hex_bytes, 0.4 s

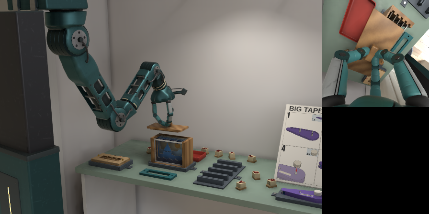R 11 467 1756, 11 99 -6, -47 0 -88, 7, tips 0 -23 152, 5 3 151, -5 3 150. Camera 642, -1 22 98, 100 2 0

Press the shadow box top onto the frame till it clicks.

80F8018097EE819826C7E800800800800800800800800800
